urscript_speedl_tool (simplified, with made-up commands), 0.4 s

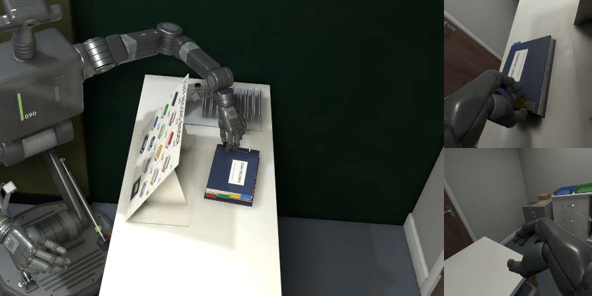R -288 1182 849, 84 53 10, 29 -29 -91, 35, tips 15 22 124, 24 72 125, 7 72 125, -10 40 66, -21 39 60. L 130 1326 1452, 0 100 0, -51 0 86, 22, tips 15 -28 124, 24 -65 126, 6 -65 125, -10 -40 66, -22 -39 60. Base. Camera 1383, 6 68 73, 100 -9 0

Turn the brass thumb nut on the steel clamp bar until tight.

right: speedl(in_tool([0.000, 0.000, 0.000, 0.00, 0.00, 0.00]), a=5)
right: rq_move(162)
right: set_thumb([0.000, 0.000, 0.000])
right: set_index([0.000, 0.000, 0.000])
right: set_middle([0.000, 0.000, 0.000])
right: set_ring([0.000, 0.000, 0.000])
right: set_little([0.000, 0.000, 0.000])
left: speedl(in_tool([-0.001, 0.000, 0.001, 0.00, 0.00, 0.02]), a=5)
left: rq_move(251)
left: set_thumb([0.007, -0.044, -0.015])
left: set_index([-0.004, 0.024, -0.008])
left: set_middle([0.000, 0.021, -0.010])
left: set_ring([0.000, 0.000, -0.007])
left: set_little([0.002, 0.000, -0.005])
set_base([0.000, 0.000, 0.000])
